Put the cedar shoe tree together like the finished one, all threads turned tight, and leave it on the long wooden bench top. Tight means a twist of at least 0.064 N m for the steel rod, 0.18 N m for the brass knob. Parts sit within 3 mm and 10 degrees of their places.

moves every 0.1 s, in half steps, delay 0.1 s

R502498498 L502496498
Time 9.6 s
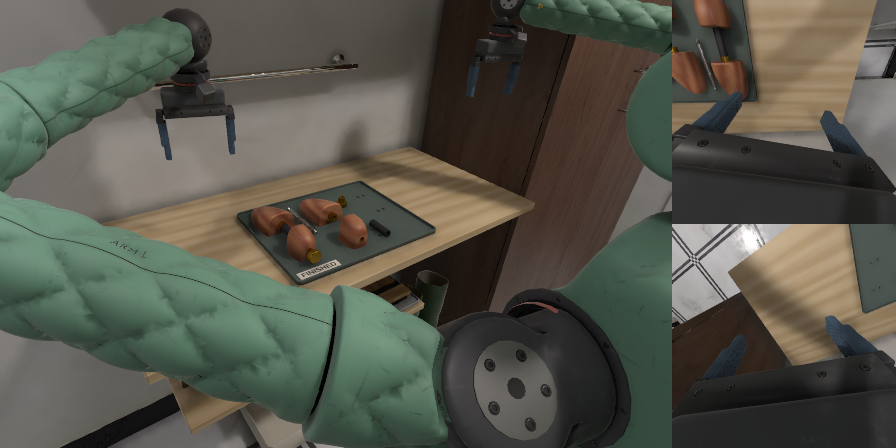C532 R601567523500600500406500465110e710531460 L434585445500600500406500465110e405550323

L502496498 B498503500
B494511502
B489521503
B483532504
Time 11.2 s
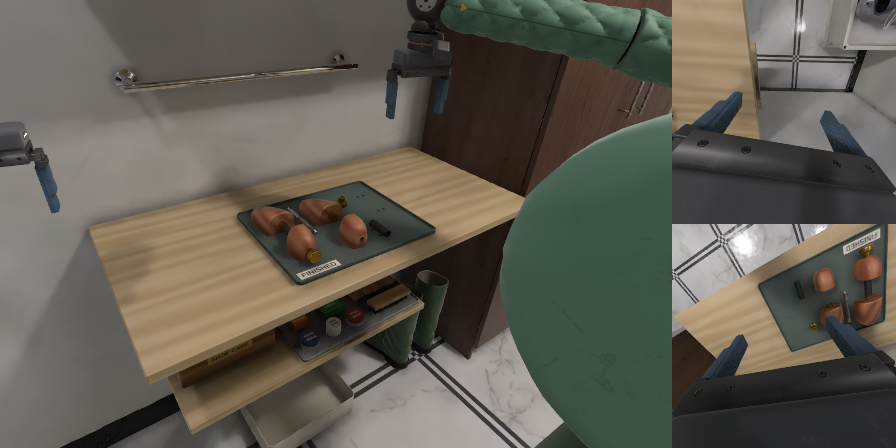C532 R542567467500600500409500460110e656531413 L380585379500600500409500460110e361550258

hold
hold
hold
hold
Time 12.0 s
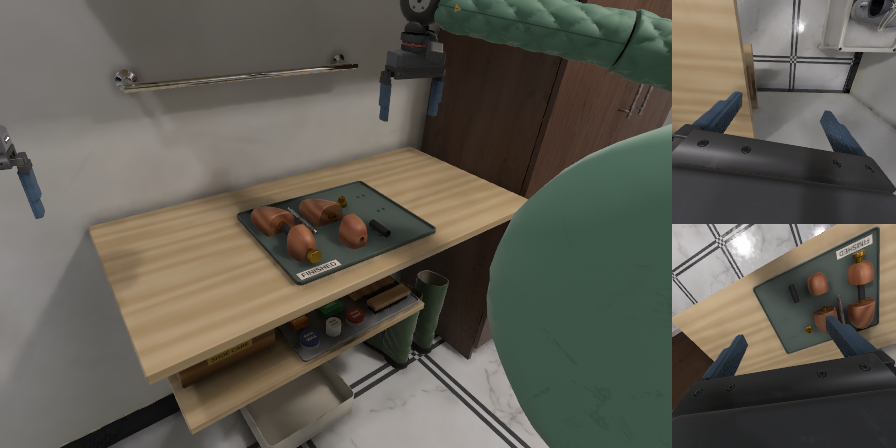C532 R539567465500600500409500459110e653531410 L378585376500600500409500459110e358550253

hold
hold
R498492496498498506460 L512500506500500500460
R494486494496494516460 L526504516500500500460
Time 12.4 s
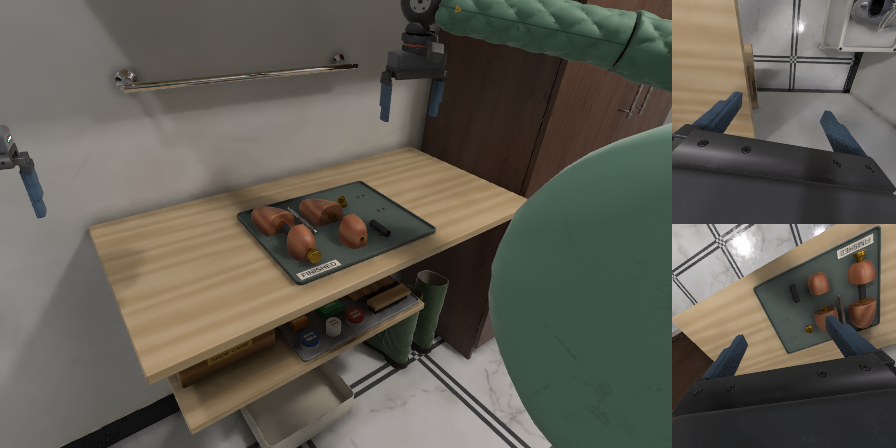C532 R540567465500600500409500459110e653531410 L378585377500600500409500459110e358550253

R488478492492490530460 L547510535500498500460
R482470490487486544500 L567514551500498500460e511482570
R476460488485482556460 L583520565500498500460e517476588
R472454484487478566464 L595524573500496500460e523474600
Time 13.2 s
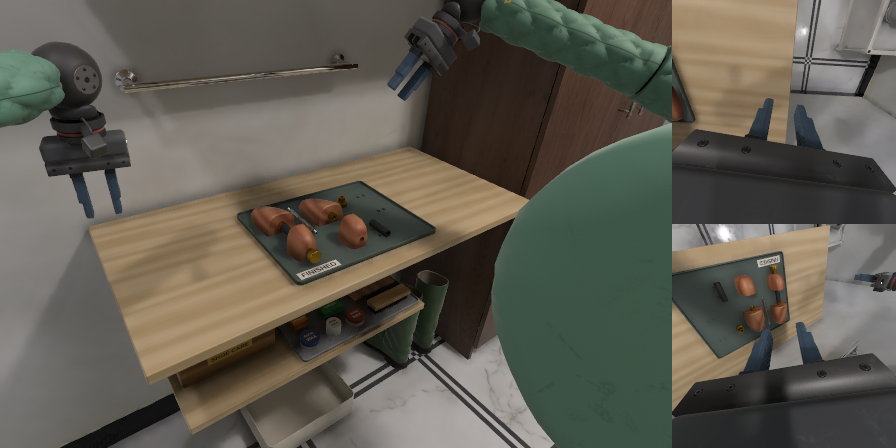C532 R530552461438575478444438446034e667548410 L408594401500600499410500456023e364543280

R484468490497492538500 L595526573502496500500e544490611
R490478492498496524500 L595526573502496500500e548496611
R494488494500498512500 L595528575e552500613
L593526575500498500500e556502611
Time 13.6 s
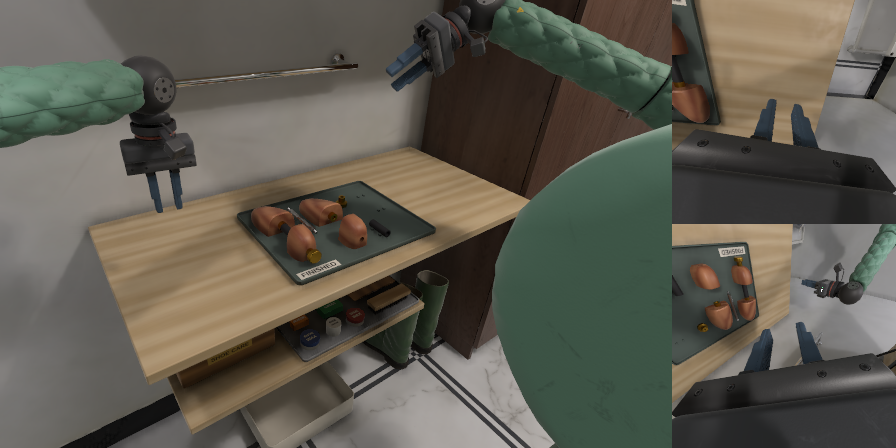C532 R527547459423558473463425445034e671556410 L428600417500600500411499454023e372539300

L595524575500496500500e562506611
L597526575e566512609
L595526575502496498500e570512605
L595528573e574516603
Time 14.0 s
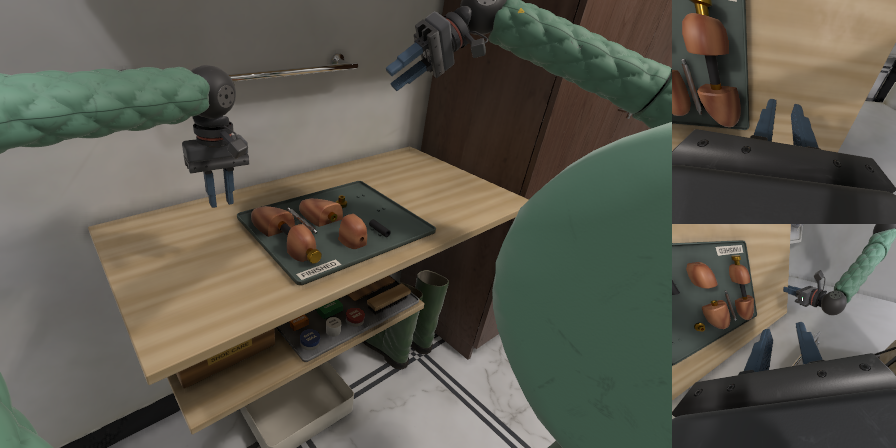C532 R527547459422557473464425445034e671556410 L448606434499600499412499452023e384539321

L593526573502496500500e579520601
L595526575e585524599
L593526573502498500500e589526595
L593528573502498500500e593532593
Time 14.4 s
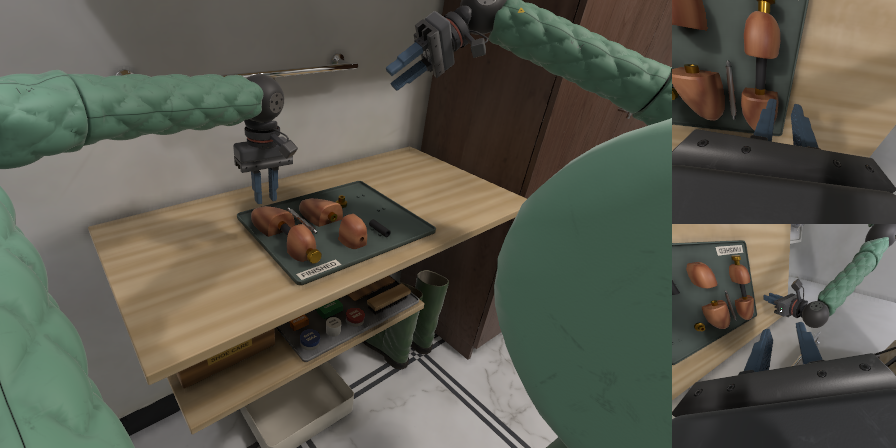C532 R527547459422557473464425445034e671556410 L467612450500600499413499450023e399541340

L585532567502496500500e589534583
L571534555
L549542537
L528540522
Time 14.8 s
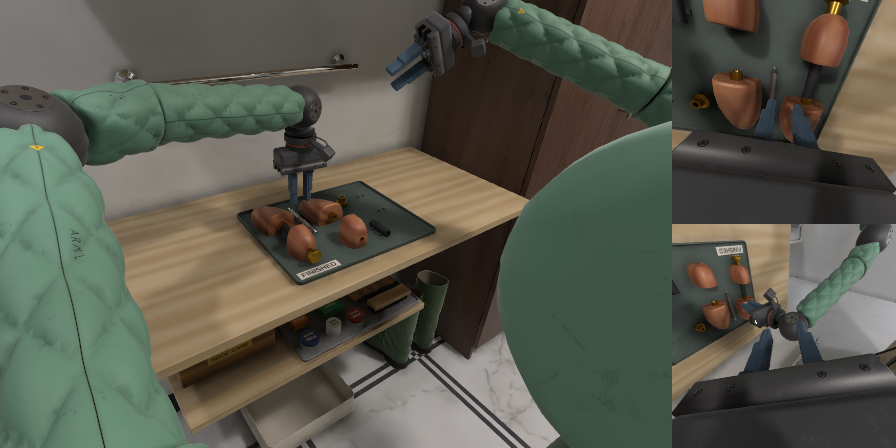C532 R527547459422557473464425445034e671556410 L484619464500600499415499448023e415545356

L510532508
L502520500
R500496496 L498508496
hold
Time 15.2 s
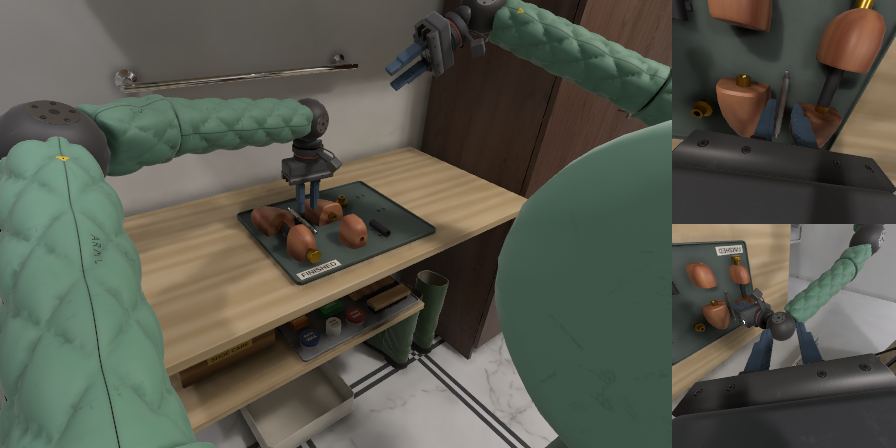C532 R527547459422557473464425445034e671556410 L486626466500600500415500448023e418550360

hold
hold
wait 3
R498496496
R496494492 L498494496
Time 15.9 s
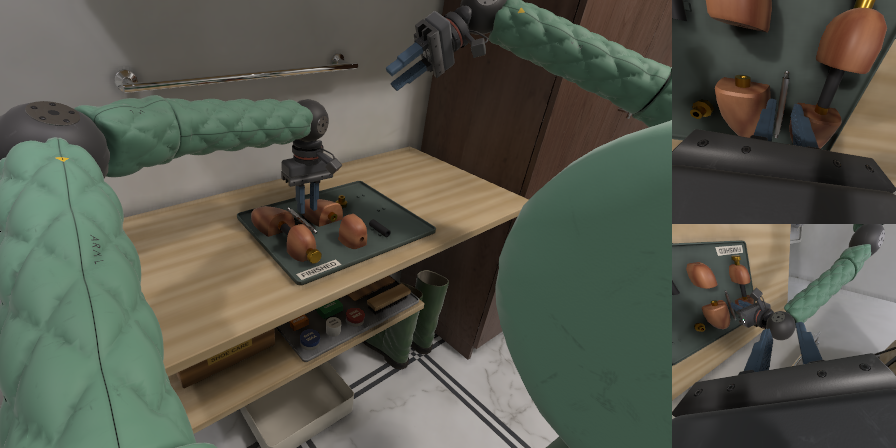C532 R527547459422557473464425445034e671556410 L486626466500600500414500448023e418550360

hold
L498494496
hold
hold
L500504496500496500500
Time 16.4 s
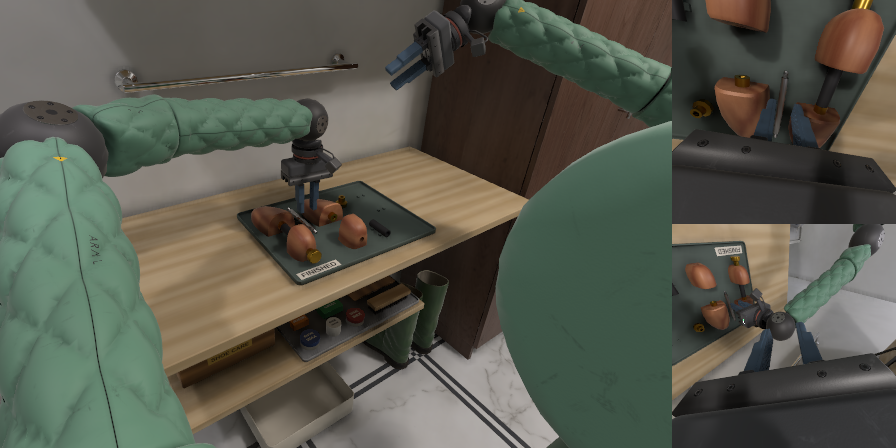C532 R527547459422557473464425445034e671556410 L486626465500600500414500448023e418550359

L502512494500494500497e512514512
L504526490500494500500e512516512
L506534490500492500500
L504540492
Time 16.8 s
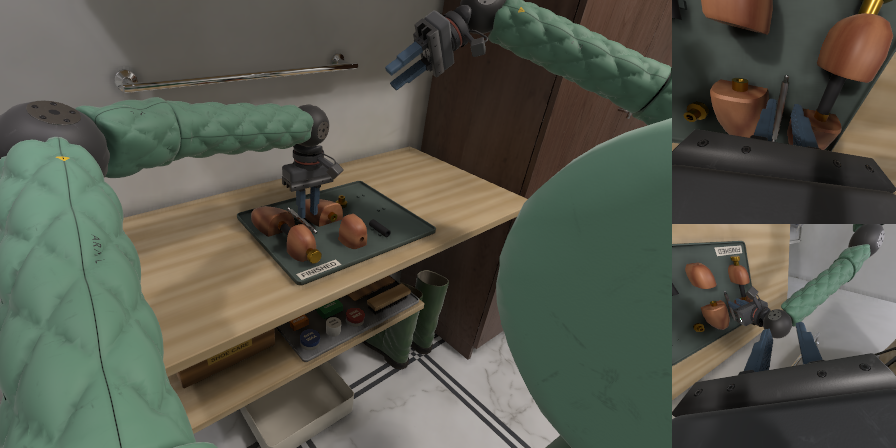C532 R527547459422557473464425445034e671556410 L487630464500600500416500445019e418550360

L502538494500496498500
L500528494
L500514496500498500500
L500504496
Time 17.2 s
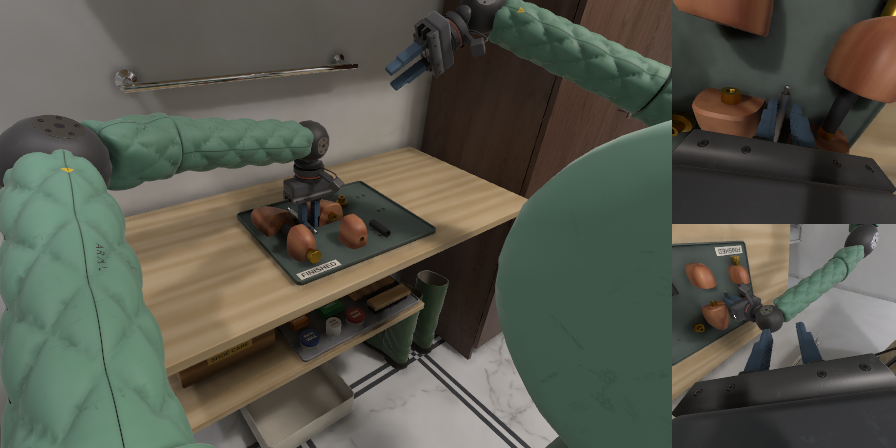C532 R527547459422557473464425445034e671556410 L487637464500600500418500443020e417554360

hold
hold
L498496498500500500487
hold
hold
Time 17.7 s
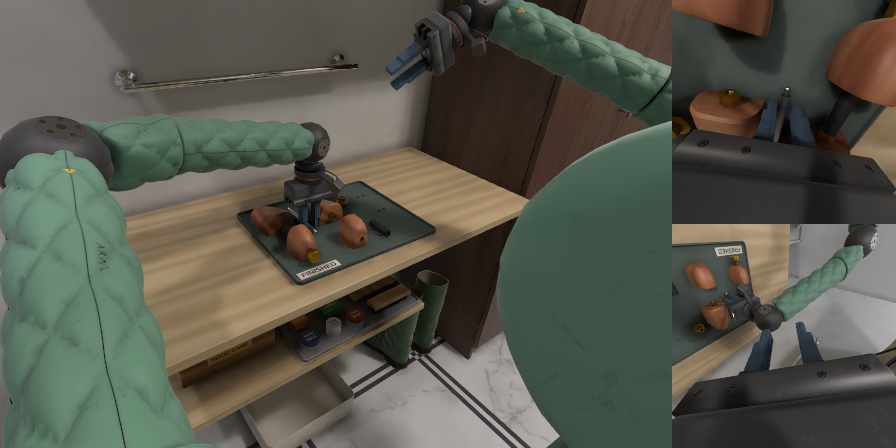C532 R527547459422557473464425445034e671556410 L487638464500600499418500442020e418555361

hold
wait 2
L500488498
L500476498
L500454498e512490504
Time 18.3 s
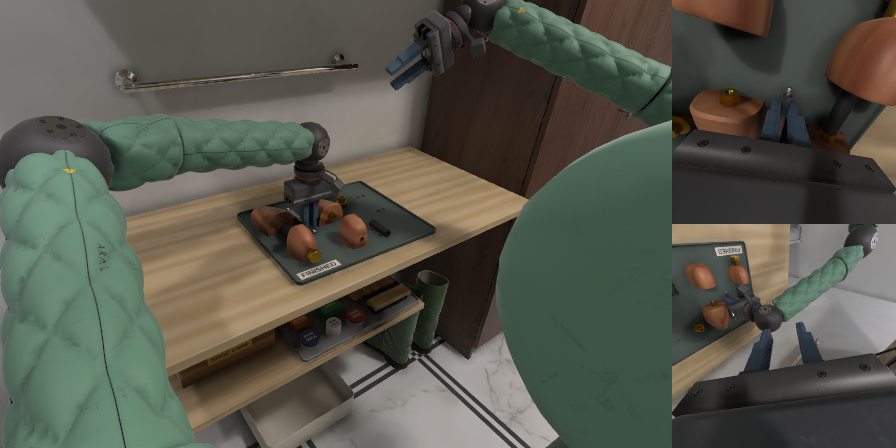C532 R527547459422557473464425445034e671556410 L487637464500600499418500442011e418554361

L498434496502502500500e510478500
L502414496504508498500e506476496
L504406492506516496500e500476492
L510406490512532494500e488480484
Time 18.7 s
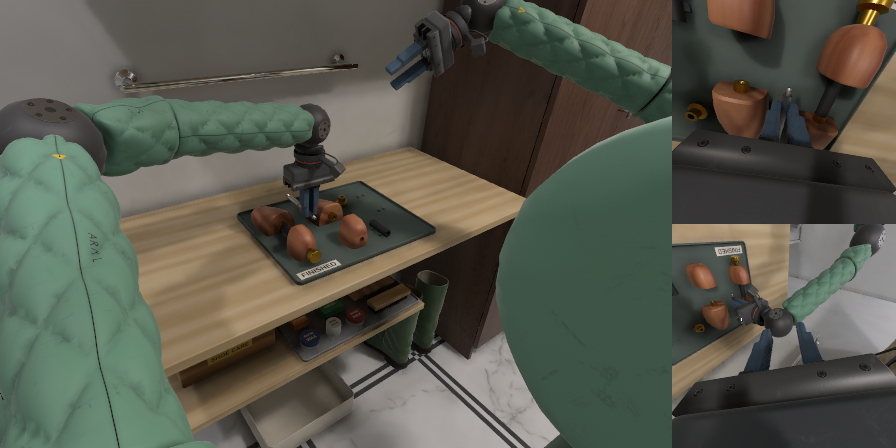C532 R527547459422557473464425445034e671556410 L488625464500600501417501444011e417548359

L516408486520550490500e476486478
L520410482528566490500e464494471
L522410478534576493500e458502469
L524412476538578497500e458508471
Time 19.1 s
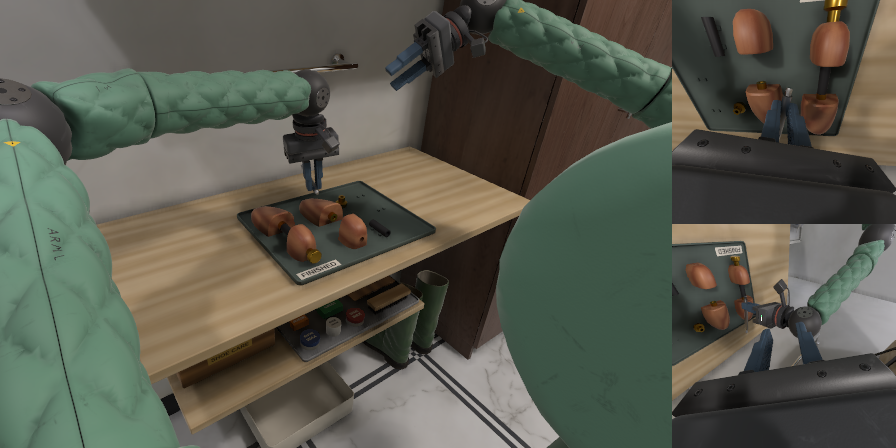C532 R527547459422557473464425445034e671556410 L491607461508599513404511475011e411542352

L526410478542580501500e458510471
L526412478544578505500e462510473
L526410476548578507500e464512473
L524410476550574511500e468514476
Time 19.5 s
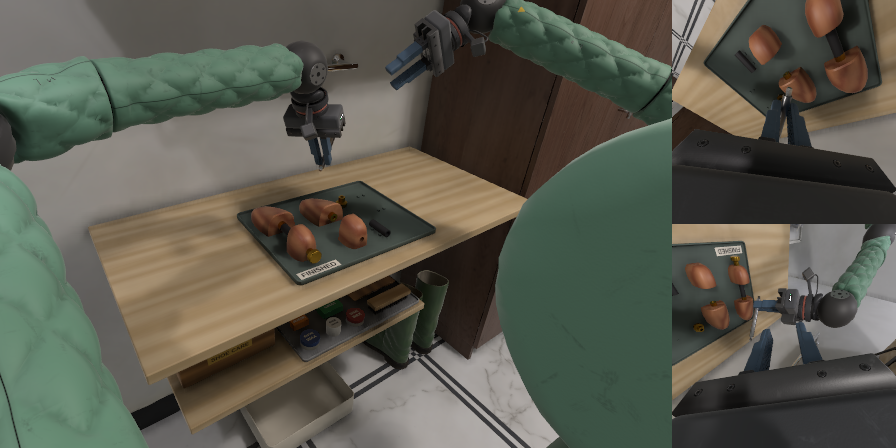C532 R527547459422557473464425445034e671556410 L496589457520592533406509534011e402541344

L524410476552570515500e472512478
L522420478546560517500e478512484
L518434482540548515500e484512490
R498498500 L512456488528532510500
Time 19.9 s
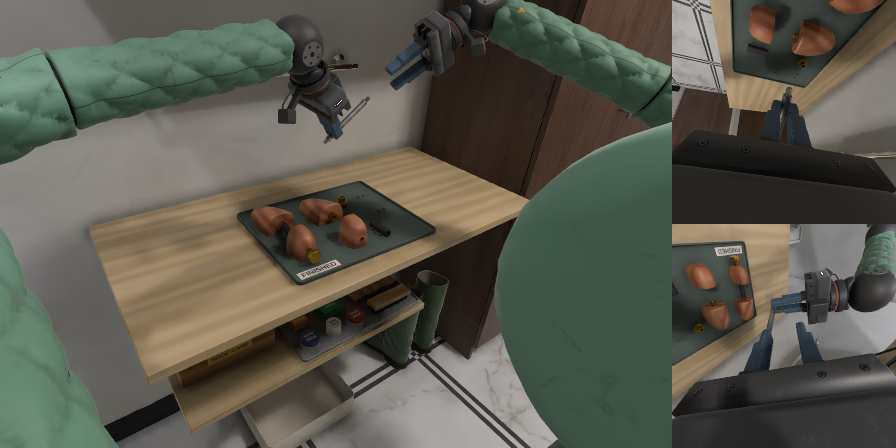C532 R527547459422557473464425445034e671556410 L501572453532581550434481573011e395542337

L506472492518520506500
R498498500498500500500 L502486494
R498498500 L500494496502502500500
hold
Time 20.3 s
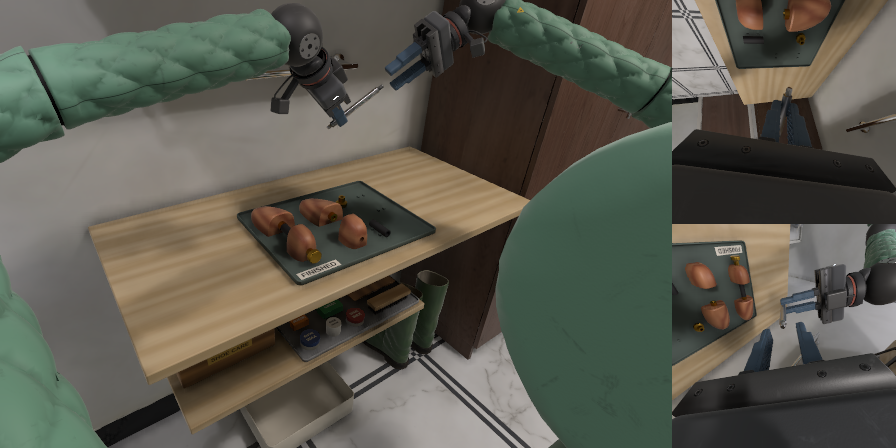C532 R527547459422557473464425445034e671556410 L503566452536575555448467579011e393542335

hold
hold
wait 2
R496500496
R492502494
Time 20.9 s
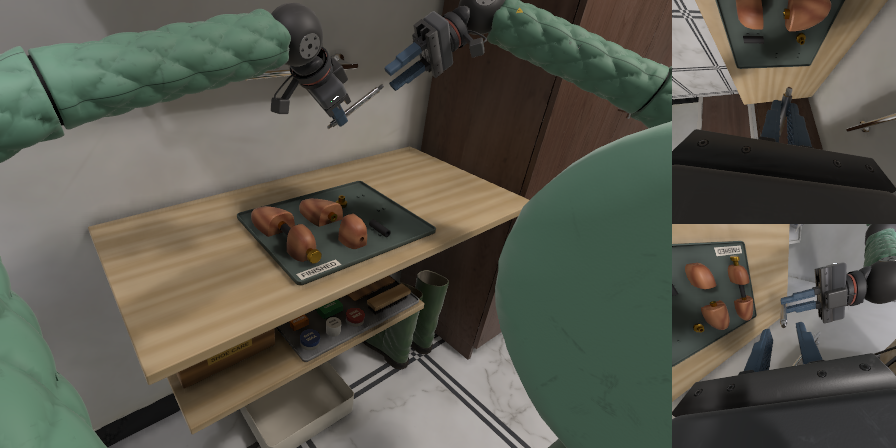C532 R527547459422557473464424445034e670556410 L503566452536575555448467579011e393542335

R484508492
R478512490502500500500
R470518488e480502514
R466520485e476502516
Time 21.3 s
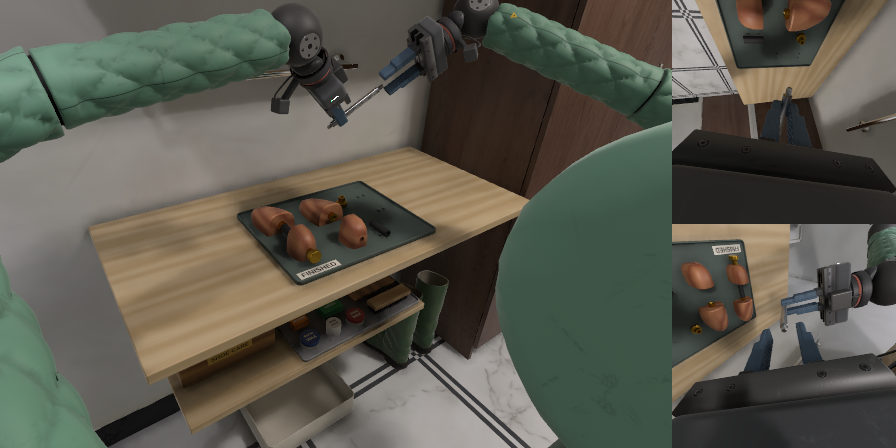C532 R523550458422557473464425445034e670557411 L503566452536575555448467579011e393542335

R464522483e476504516
R464522483
R470518488
R474516490502498500500
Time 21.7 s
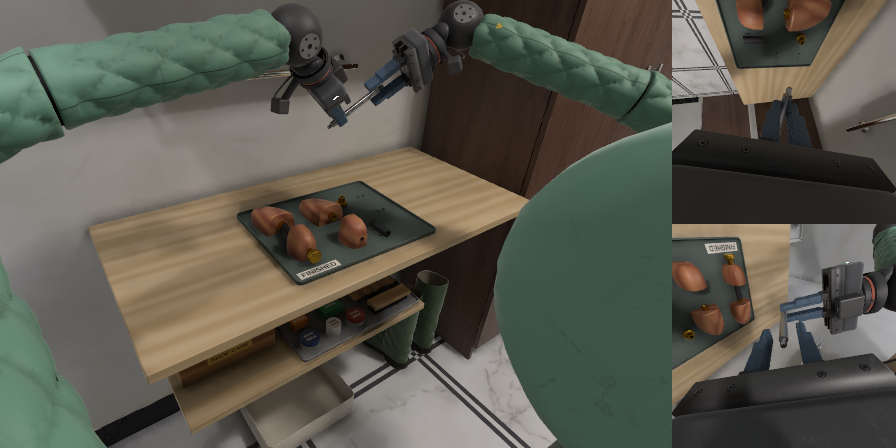C532 R516555456422557473464425445034e667557413 L503566452536575555448467579011e393542335

R484508492
R488504492
hold
hold
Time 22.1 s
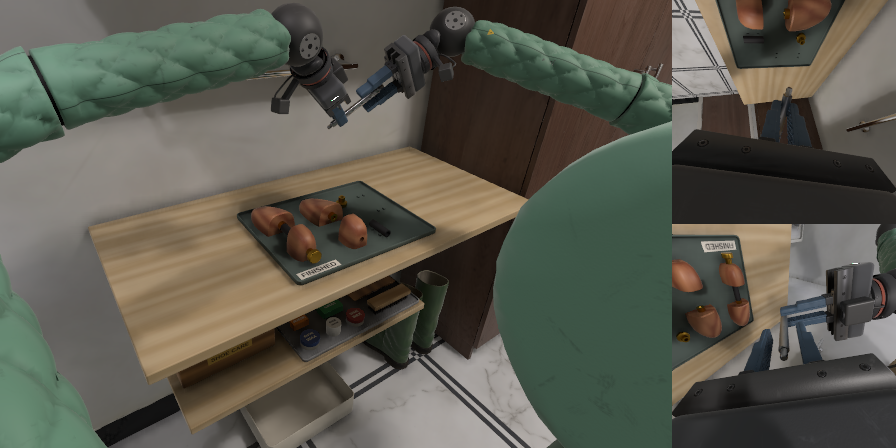C532 R513557455423557473464425444034e665557414 L503566452536575555448467579011e393542335

R500496498500500500466
hold
hold
hold
